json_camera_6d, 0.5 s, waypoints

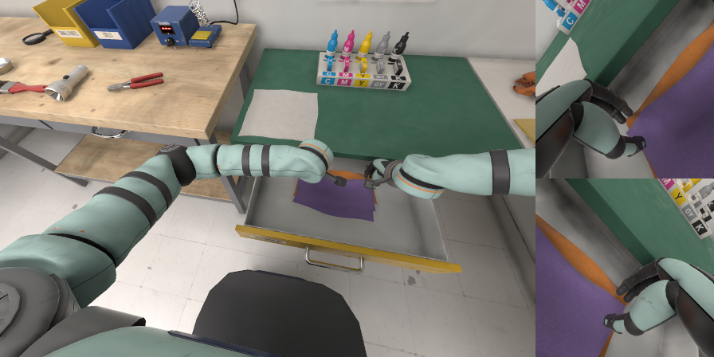R 307 8 541, 3 54 84, 19 -83 53, 28, tips 13 19 105, 18 60 105, 3 60 105. L 129 -18 564, 3 54 84, -24 82 -52, 29, tips 13 -18 104, 18 -60 105, 3 -60 105. Base. Head 10 46. Camera 1244, -4 -49 -87
{"right": {"position": [0.307, 0.008, 0.541], "rotation": [-0.981, -0.143, 0.131, 0.191, -0.829, 0.526], "gripper": 0.028, "thumb": [0.013, 0.019, 0.105], "index": [0.018, 0.060, 0.105], "middle": [0.003, 0.060, 0.105]}, "left": {"position": [0.129, -0.018, 0.564], "rotation": [0.970, 0.186, -0.155, -0.240, 0.822, -0.517], "gripper": 0.029, "thumb": [0.013, -0.018, 0.104], "index": [0.018, -0.060, 0.105], "middle": [0.003, -0.060, 0.105]}, "base": [0.000, 0.000, 0.000], "head": [0.175, 0.802]}

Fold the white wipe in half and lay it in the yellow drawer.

{"right": {"position": [0.280, -0.052, 0.466], "rotation": [-0.981, -0.143, 0.131, 0.191, -0.828, 0.527], "gripper": 0.028, "thumb": [0.012, 0.019, 0.105], "index": [0.018, 0.060, 0.105], "middle": [0.004, 0.060, 0.105]}, "left": {"position": [0.103, -0.077, 0.491], "rotation": [0.970, 0.187, -0.154, -0.240, 0.821, -0.517], "gripper": 0.029, "thumb": [0.013, -0.018, 0.104], "index": [0.018, -0.060, 0.105], "middle": [0.003, -0.059, 0.105]}, "base": [0.000, 0.000, 0.000], "head": [0.175, 0.802]}
